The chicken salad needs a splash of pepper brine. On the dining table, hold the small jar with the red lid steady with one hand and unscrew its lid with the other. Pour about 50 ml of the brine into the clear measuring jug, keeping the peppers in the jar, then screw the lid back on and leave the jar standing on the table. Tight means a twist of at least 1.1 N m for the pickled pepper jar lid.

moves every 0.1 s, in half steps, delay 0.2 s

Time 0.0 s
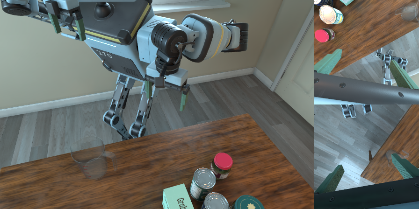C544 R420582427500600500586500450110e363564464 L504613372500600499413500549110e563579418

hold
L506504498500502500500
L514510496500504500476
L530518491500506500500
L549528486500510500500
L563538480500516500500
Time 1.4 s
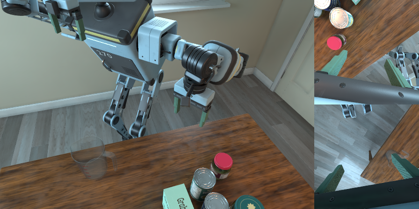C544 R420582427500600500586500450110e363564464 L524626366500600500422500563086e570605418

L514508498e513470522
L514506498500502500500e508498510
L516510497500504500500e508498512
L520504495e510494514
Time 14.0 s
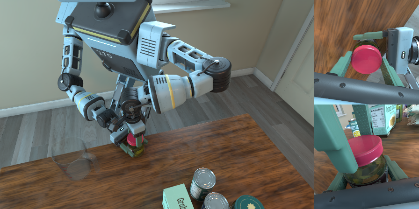C544 R480686375573520435433501426073e386666466 L475673380500600500443500582065e549603397

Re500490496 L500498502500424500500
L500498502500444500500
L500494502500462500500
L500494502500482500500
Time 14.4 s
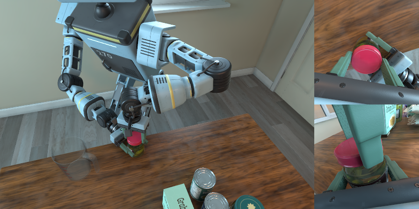C544 R480686375573520435433500426073e386665465 L475672380500600500404500527065e549603397

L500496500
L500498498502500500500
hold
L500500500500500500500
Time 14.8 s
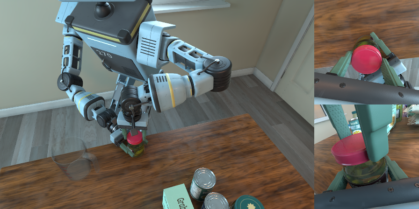C544 R480686375573521435433500426073e386665465 L475671380500600500400500510065e549602397

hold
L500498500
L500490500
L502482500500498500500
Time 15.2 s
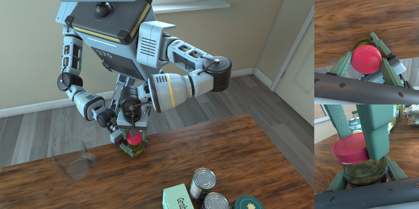C544 R480686375573521435433500426074e386665465 L475671380500600500400500509065e549602397

L512470498500494500500e514504508
L524458495500490500500e521504517
L540458493500482500500
L554458490500474500500
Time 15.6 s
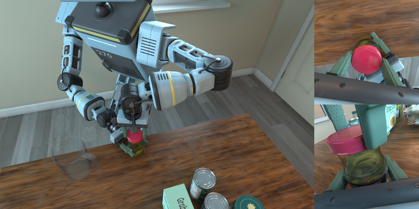C544 R480686375573521435433500426074e386665465 L476667379500600500400500507065e550602398

R500498500 L564464488500468500500
R500494500 L568470488500466500500
R496484498 L560476492500464498500
R492468498 L546482494500464498500
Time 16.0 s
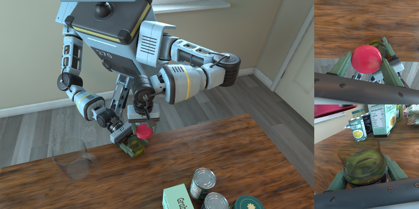C544 R480686375573521435433500426074e386665465 L487658377499600500401499489065e560603406

R484450497 L534488495500464498500
R478434497 L524492499500464500500
R470420493500502500500 L520494501500464500500
R466412493500504500500 L520494501500464500500
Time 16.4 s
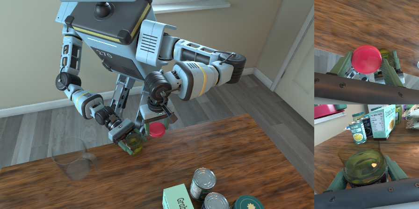C544 R478680375573521435433500426073e383664465 L498654376500600500407500462065e566605412

R462408493500506500500 L520494499500464498500
R460406493 L520494499500464498500
R454416490502504498500e462466485 L520494499500464500500
R446430488506506496500e458464487 L520494501500464500500
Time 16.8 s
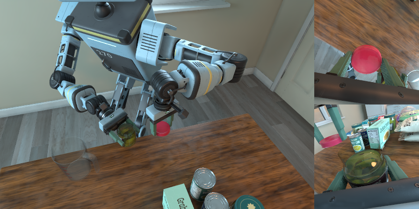C544 R471661373571521433431501428073e377661463 L503653376500600500422500438065e569607415

R434452488512506492500 L518494501500468500500
R422470485520504489500 L516494501500474500500
R413486483524506487500 L510496500500480500500
R409496483526506487500 L506498500500488500500
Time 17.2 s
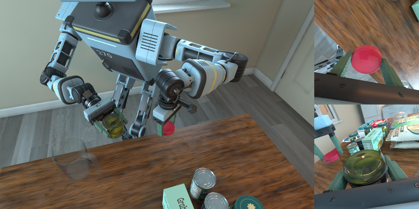C544 R459646371569523431428507431073e368654461 L507651376500600500441500419065e571609418

R415502483526506487500 L504500500500494498500
R426502486522504489500
R450500490514504492500
R470498495508502496500
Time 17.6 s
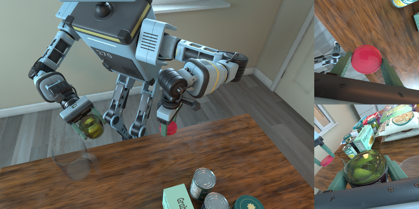C544 R440645367568529433427527437073e356648463 L509651376500600500450500413065e571609419

R486500498506500498500
hold
hold
hold
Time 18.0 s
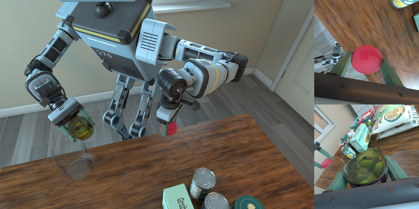C544 R432645366569532435428535441073e352646464 L509651376501600500450500413065e571609419

hold
hold
hold
hold
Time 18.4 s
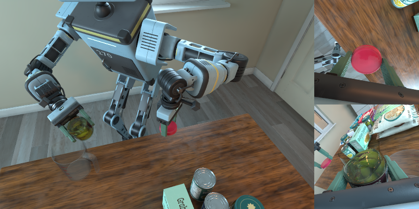C544 R432645365569532435427535441073e352646464 L509651376501600500450500414065e571609419

hold
hold
hold
hold
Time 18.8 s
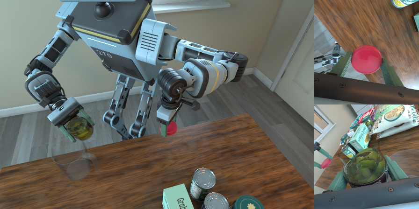C544 R432645365569532435427535441073e353646464 L509651376501600500450500414065e571609419

hold
hold
hold
hold
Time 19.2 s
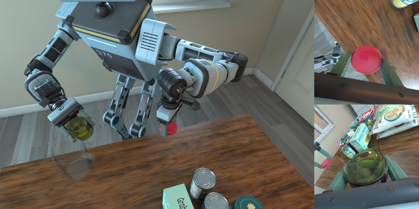C544 R432645365569532435427535441073e353646464 L509651376501600500450500414065e571609419

hold
hold
hold
hold
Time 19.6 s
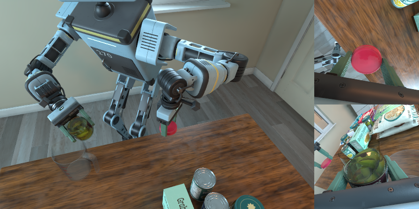C544 R432645365569532435427535441073e353646464 L509651376501600500450500414065e571609419

hold
hold
hold
hold
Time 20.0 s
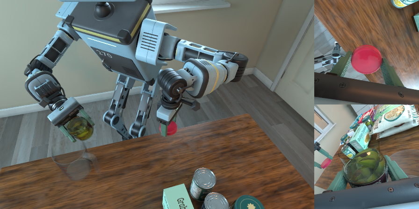C544 R432645365569532435427535441073e353646464 L509651376501600500450500414065e571609419

hold
hold
hold
hold
